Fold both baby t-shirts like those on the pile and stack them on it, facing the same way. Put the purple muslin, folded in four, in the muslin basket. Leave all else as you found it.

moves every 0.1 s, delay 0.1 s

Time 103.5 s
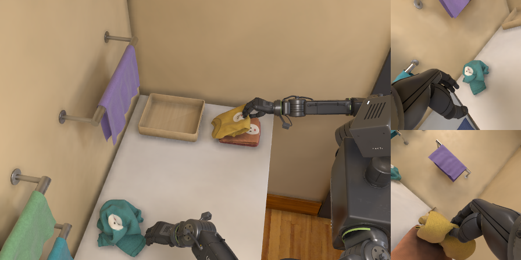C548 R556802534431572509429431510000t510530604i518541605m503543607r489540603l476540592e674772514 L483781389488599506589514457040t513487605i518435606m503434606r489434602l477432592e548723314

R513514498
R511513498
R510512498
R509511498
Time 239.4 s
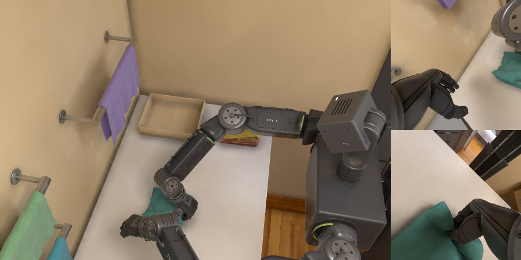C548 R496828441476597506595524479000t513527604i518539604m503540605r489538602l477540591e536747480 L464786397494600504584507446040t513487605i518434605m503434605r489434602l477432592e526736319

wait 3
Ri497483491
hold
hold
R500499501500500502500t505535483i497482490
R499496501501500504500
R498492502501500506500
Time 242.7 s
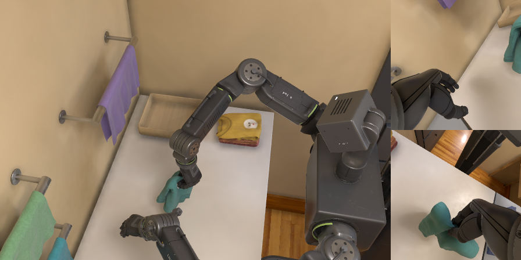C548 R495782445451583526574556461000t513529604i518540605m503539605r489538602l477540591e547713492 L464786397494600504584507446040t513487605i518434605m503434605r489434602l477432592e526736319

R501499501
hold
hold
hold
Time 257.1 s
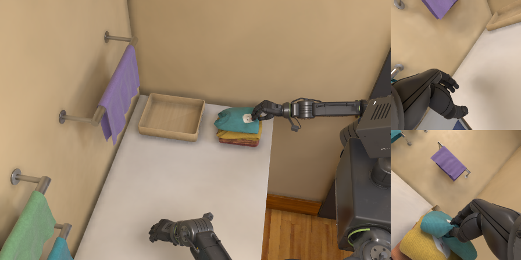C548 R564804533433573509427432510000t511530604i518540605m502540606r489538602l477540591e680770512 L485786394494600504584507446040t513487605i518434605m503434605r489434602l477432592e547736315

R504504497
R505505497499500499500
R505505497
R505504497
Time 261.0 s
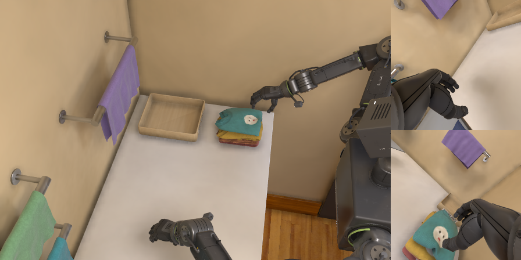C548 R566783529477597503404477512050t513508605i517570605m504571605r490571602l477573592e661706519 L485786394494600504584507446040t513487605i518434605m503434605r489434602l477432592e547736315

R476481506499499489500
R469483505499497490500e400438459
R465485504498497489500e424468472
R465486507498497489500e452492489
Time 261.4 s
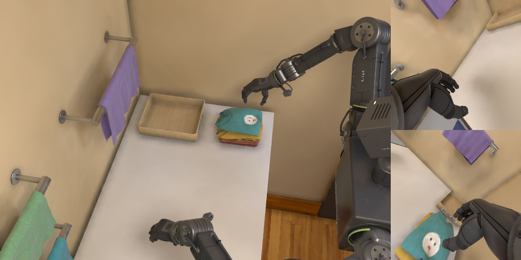C548 R556777531490600502401490510050t513508605i517570605m504571605r490571602l477573592e630683506 L485786393494600504584507446040t513487605i518434605m503434605r489434602l477432592e547736315

R468486510498498490500e470503500
R479490509499500493500e482505503
hold
hold
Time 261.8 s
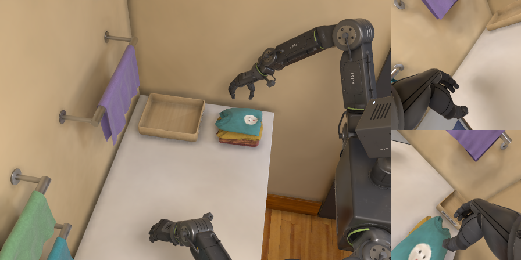C548 R548774534501600500400501509050t513508605i517570605m504571605r490571602l477573592e622683506 L485786394494600504584507446040t513487605i518434605m503434605r489434602l477432592e548736315

hold
hold
hold
R501499500
R501499500
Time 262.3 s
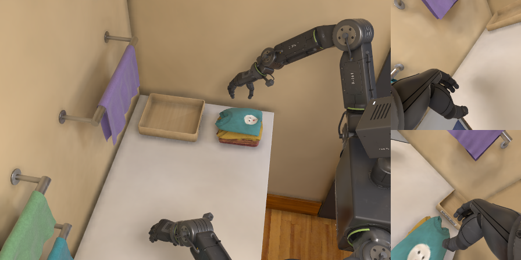C548 R548773534500600500400500509050t513508605i517570605m504571605r490571602l477573592e622684506 L485786394494600504584507446040t513487605i518434605m503434605r489434602l477432592e547736315

hold
R502498503500501502500
R503496508500503506500
R504495514499506510500
R505495519497508514500
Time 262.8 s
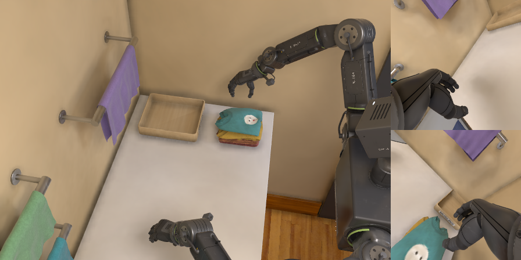C548 R548773537495600500401495512050t513508605i517570605m504571605r490571602l477573592e626685508 L485786393494600504584507446040t513487605i518434605m503434605r489434602l477432592e547736315

R505497523496510517500
R504501523495512520500
R500506520494513521500
R494512514492513521500
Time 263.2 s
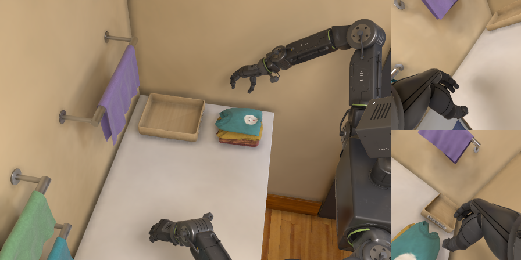C548 R548772545472596496407474527050t513508605i517570605m504571605r490571602l477573592e641697519 L485786394494600504584507446040t513487605i518434605m503434605r489434602l477432592e547736315

R484517505490512520500
R472519492490511519500e518583532
R459515478491508517500e503588528
R448507464493504513500e485587523
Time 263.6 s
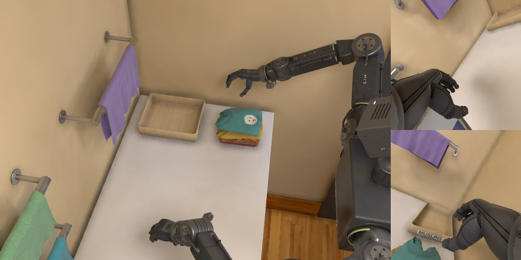C548 R539778544450586490420458543050t513508605i517570605m504571605r490571602l477573592e649724530 L485786394494600504584507446040t513487605i518434605m503434605r489434602l477432592e547736315

R440495452496500510500e467575516
R436481440500496507500e452563511
R437468431504493505500e440547504
R442457424507490504500e435531499
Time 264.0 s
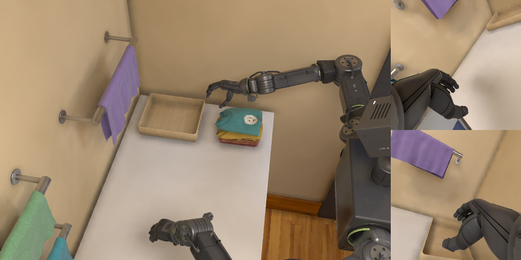C548 R517774525442580486423452542050t513508605i517570605m504571605r490571602l477573592e635747535 L485786394494600504584507446040t513487605i518434605m503434605r489434602l477432592e547736315

R450449419510488503500e431516494
R460445418513487502500e432502490
R470444421515486501500e435493486
R480447427516487501500e444484485
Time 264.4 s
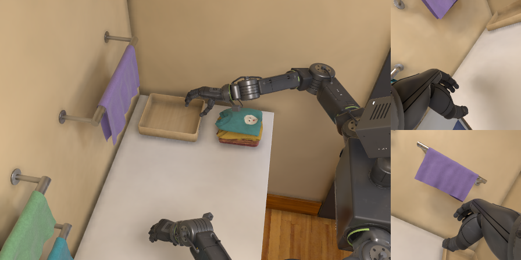C548 R502756497443581489419446523050t513508605i517570605m504571605r490571602l477573592e612750531 L485786394494600504584507446040t513487605i518434605m503434605r489434602l477432592e547736315

R489452436516488501500e451480483
R495460447514491501500e461478485
R499469459512493501500
R501478471509495501500
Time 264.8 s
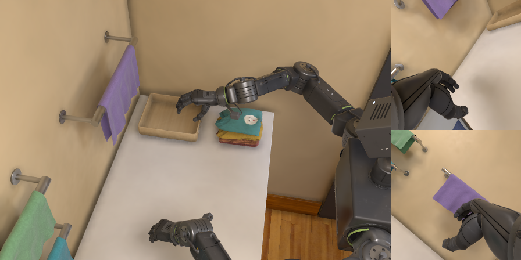C548 R499742478443582496418443503050t513508605i517570605m504571605r490571602l477573592e597743526 L485786393494600504584507446040t513487605i518434605m503434605r489434602l477432592e548736315

R501487484
R501494493
hold
hold
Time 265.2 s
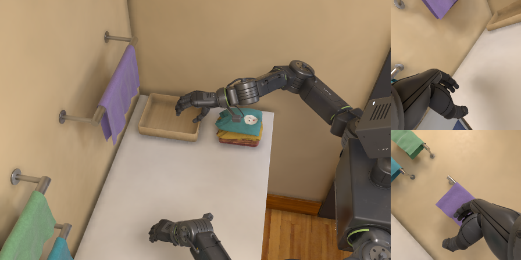C548 R498738474442582499418442498050t513508605i517570605m504571605r490571602l477573592e594741525 L485786394494600504584507446040t513487605i518434605m503434605r489434602l477432592e548736315

hold
hold
R502500500
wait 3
R501498500 L501498500
R501493500e500492500 L501493500e499494502
R501485500e499485500 L501485500e499487501
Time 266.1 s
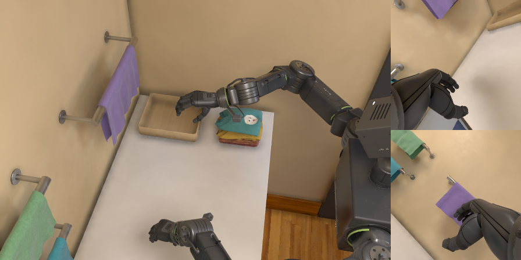C548 R499738474442582498418442498050t513508605i517570605m504571605r490571602l477573592e595741525 L485786394494600504584507446040t513487605i518434605m503434605r489434602l477432592e548736315

R502477500e499477499 L501477499e499479501
R502470500e498473499 L502470499e499473501
R502466499e498470499 L502467499e499470501
R501467499e498470499 L501467500e499471502
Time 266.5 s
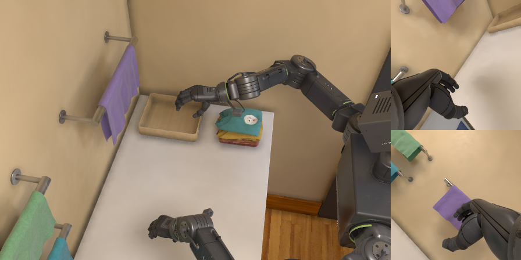C548 R499730474442582498418442498050t513508605i517570605m504571605r490571602l477573592e595732525 L485777393494600504584507446040t513487605i518434605m503434605r489434602l477432592e548727315

R501471500e498472499 L501471500e499473502
R501473500e498474499 L501473500e499474502
R501475500e499476499 L501475500e499475502
R501477500e498478499 L501477500e499478502
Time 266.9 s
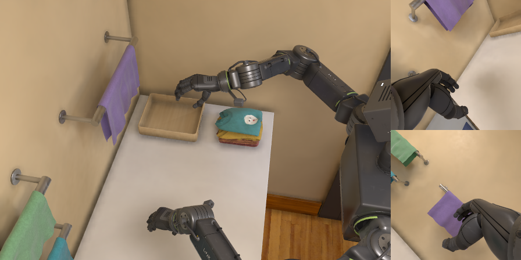C548 R499720474442582498418442498050t513508605i517570605m504571605r490571602l477573592e595722525 L485767394494600504584507446040t513487605i518434605m503434605r489434602l477432592e548717315

R501479500e499479499 L501479500e499480501
R501478499e499478499 L501478499e499478501
R501481499e499478500 L501481499e499478501
R502487499e500484500 L501486499e499485501
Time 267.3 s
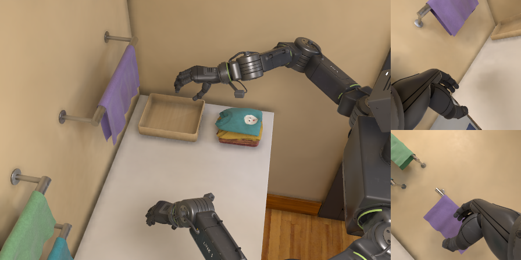C548 R499712474442582498418442498050t513508605i517570605m504571605r490571602l477573592e595714525 L485760394494600504584507446040t513487605i518434605m503434605r489434602l477432592e548709315

Le498492503
L501498500
hold
hold
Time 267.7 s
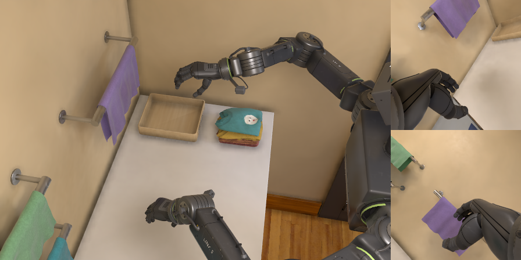C548 R499710474442582498418442498050t513508605i517570605m504571605r490571602l477573592e595712525 L485757394494600504584507446040t513487605i518434605m503434605r489434602l477432592e547707315

hold
hold
B504498500
R501499500 B513493500
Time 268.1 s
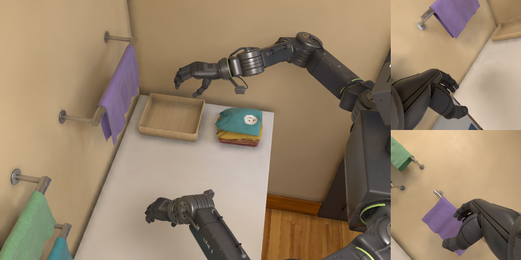C548 R499710474442582499418442498050t513508605i517570605m504571605r490571602l477573592e595712525 L485757394494600504584507446040t513487605i518434605m503434605r489434602l477432592e547707315

L500500501 B526486499
R496502504500500499500 B536481499
B541478499
B541478499
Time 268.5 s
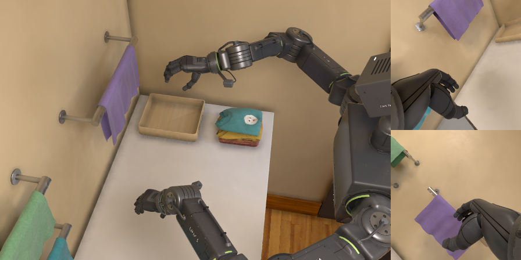C548 R486710484443582499418443498050t513508605i517570605m504571605r490571602l477573592e582712535 L472758404494600504584507446040t513487605i518434605m503434605r489434602l477432592e534707326

B536481499
B527486499
B514492500
hold
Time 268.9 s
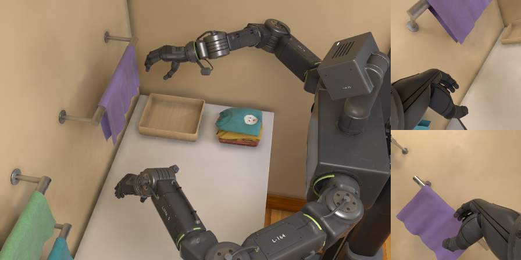C548 R475710494443582499418443499050t513508605i517570605m504571605r490571602l477573592e572712544 L461758414494600503583507445040t513487605i518434605m503434605r489434602l477432592e524707334

hold
hold
hold
hold
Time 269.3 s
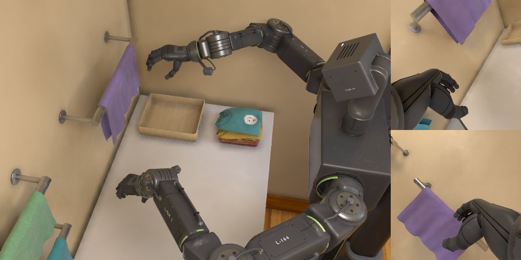C548 R476709493443582499418443498050t513508605i517570605m504571605r490571602l477573592e572712544 L463757412494600504583507445040t513487605i518434605m503434605r489434602l477432592e524707334

hold
hold
hold
hold
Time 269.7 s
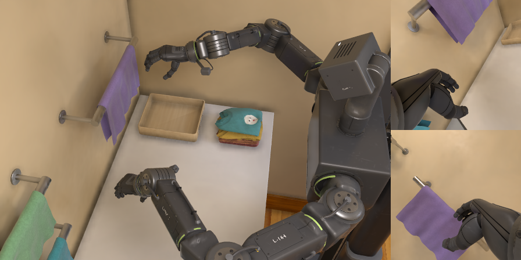C548 R476710493443582499418443499050t513508605i517570605m504571605r490571602l477573592e572712544 L462757413494600504583507445040t513487605i518434605m503434605r489434602l477432592e524707334

hold
hold
R500498501t500501499m500499500r500499500l500499500 L502492503501499501500t500503500i500497500m500497500r500497500l500497500
R501495503500501500500t500503500i500497500 L504483506502498503500t500504500i500496500m500496500r500496500l500496500
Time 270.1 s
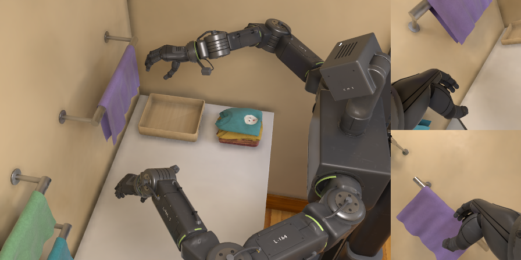C548 R475710493443582499418443498050t513508605i517570605m504571605r490571602l477572592e572712544 L462757413494600504584507446042t513488605i518433605m503434605r489433602l476431592e524707334

R501492504t500501500i501500500 L505476509503497504500
R501491505500502500500 L506473511503497505500
R499491506500502499500i500501500 L506471514504497505500
R498492506500502499500 L505469515504496506500
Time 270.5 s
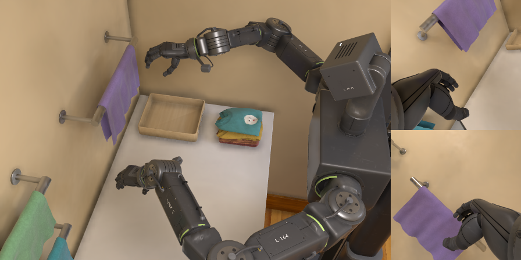C548 R475707495443582500418443500048t513509605i518570605m504570605r490570602l477571592e572711543 L463748417488599507585514449048t513491605i518430605m503431605r489430602l476428592e524705335

R498491507500502499500 L505467516505496506500
R498491508500502500500 L505466518505496506500e497487510
R497490509500503500500 L505466519505495506500e497485511
R497491509 L505465520505495507500
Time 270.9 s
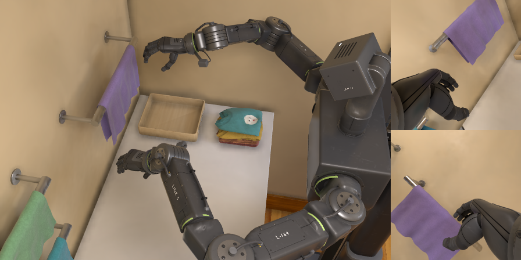C548 R474704498444583501417444502048t513509605i517570605m504570605r490570602l477571592e571709543 L464736423480597512586523455048t513491605i518430605m503430605r489430602l476428592e523700337

R496491509500503499500 L505466522505495507500
R495492510 L504466522505495507500
R495492510500503499500 L503467523505495508500
R495492511 L503468523505495508500
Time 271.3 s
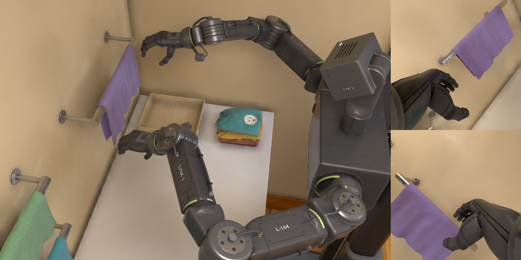C548 R472702502445584503417445505048t513509605i517570605m504570605r490570602l477571592e570708542 L465724431471594516586533462048t513491605i518430605m503430605r489430602l476428592e522696343

R495493511500503499500 L503469525505495507500
R494494511500503499500 L502470525505495506500e495487525
R493495511500504499500 L498471526504495505500e495486530
R493495511500504499500 L495473527503495504500e496486532
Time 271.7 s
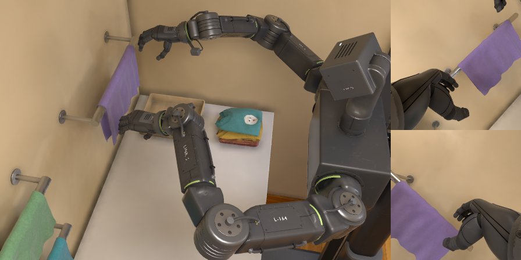C548 R469700506447584505416446508048t513509605i517570605m504570605r490570602l477571592e569707542 L465714441463591519586541469048t513491605i518430605m503430605r489430602l476428592e520691351

R492495511500504499500 L491474529503495504500
R492495512500504498500 L489476529503495504500
R492496512 L487478529503495504500
R492496511500503499500 L486479528503495503500
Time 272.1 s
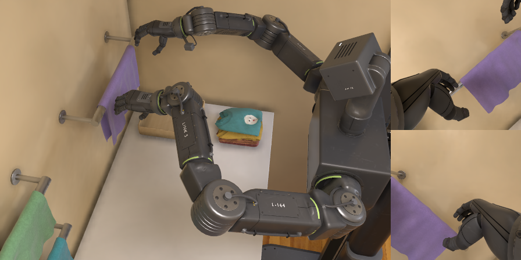C548 R466699511449586507415448512048t513509605i517570605m504570605r490570602l477572592e567706540 L460705451459589519586545476048t513491605i518430605m503430605r489430602l476428592e518688363

R493496510500503499500 L486481527503495503500
R493497509500503499500 L486483525502496503500
R494498509500503499500 L487486523502496503500
R494498507500503499500 L488488519502497503500
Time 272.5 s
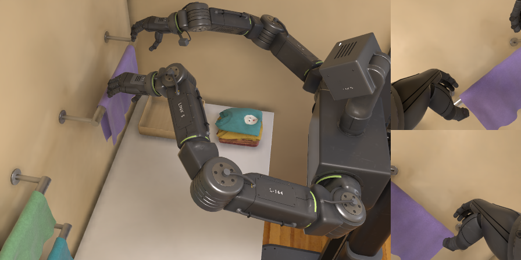C548 R463698515450586508415450515048t513509605i517570605m504570605r490570602l477572592e565705539 L455699461455587519586548482048t513491605i518430605m503430605r489430602l476428592e518686376

L492492512
R499498501
hold
hold
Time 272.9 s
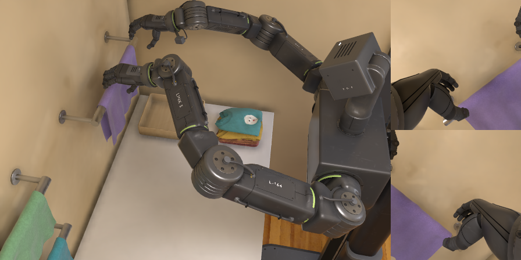C548 R462698516451587509415450516048t513509605i517570605m504570605r490570602l477571592e565705538 L452697464453586519585550484048t513491605i518430605m503430605r489430602l476428592e519686381

hold
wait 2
R501499498
R501499497 L501500498
hold
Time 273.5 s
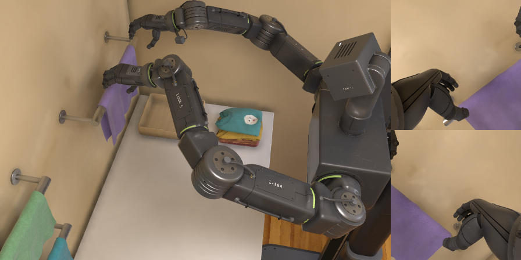C548 R462698516451587509415450516048t513509605i517570605m504570605r490570602l477572592e564705538 L452698464453586519585550484048t513491605i518430605m503430605r489430602l476428592e519686381

hold
hold
hold
R497502499 L497502499
R493504500500500499500 L494504499499499499500
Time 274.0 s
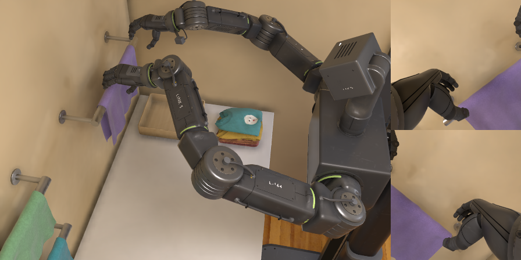C548 R462698516451587509415450516048t513509605i517570605m504570605r490570602l477571592e564705538 L452698464453586520585550484048t513491605i518430605m503430605r489430602l476428592e519686381

R490507501500500497500 L490507499499499498500
R488508501500500497500 L488508500499499497500e500503512
R488509501500500497500 L488509500499500497500
R488510501500500497500 L488510500498500497500
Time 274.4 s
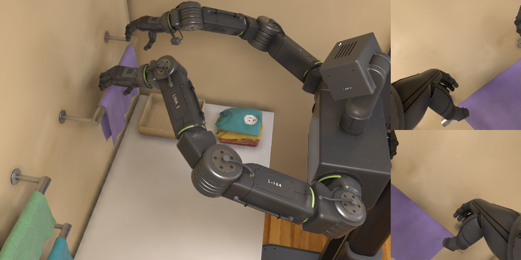C548 R458700517454588509413453516048t513509605i517570605m504570605r490570602l477572592e561705536 L448700465456588518587547484048t513491605i518430605m503430605r489430602l476428592e519687384

R490511501500500496500 L490511500498499496500
R491511501500500496500 L491511500498499496500
R492511501499500497500 L492510500
R493510501499500498500 L493510500499500498500
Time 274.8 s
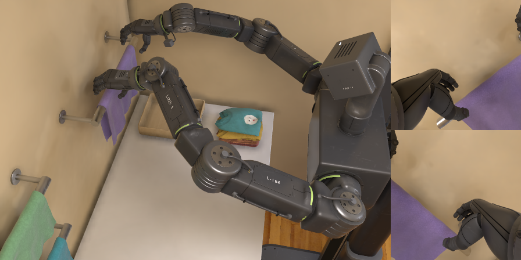C548 R454705517458590508411457516048t513509605i517570605m504570605r490570602l477572592e558705533 L444705465460590515589543483048t513491605i518430605m503430605r489430602l476428592e519689388

R495510500500500498500 L494511499
R496510499 L496510499
R497509499500500499500 L497509498500499499500
R498508500500500499500e496500497 L498508498
